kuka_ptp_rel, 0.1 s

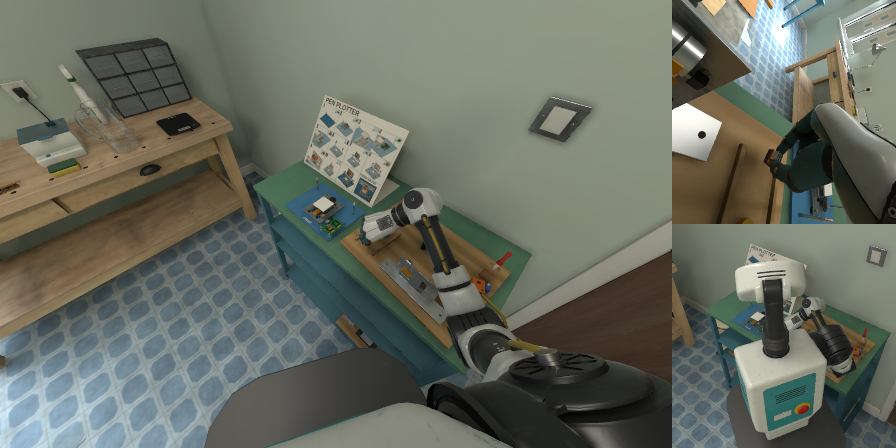R joints 18 26 99 69 -93 -92, 482 -240 53, 39 12 -91, -17 98 6, 2, tips 15 33 124, 16 57 125, 6 44 66, -10 41 58, -22 41 53. Torso joints 358. Base. Head -15 48. Camera 82 -25 655, 62 -17 -76, -26 -97 1

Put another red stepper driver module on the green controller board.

PTP_REL {A1 -1.62, A2 0.44, A3 2.31, A4 -1.44, A5 2.56, A6 3.65}
GRIP(0.0)
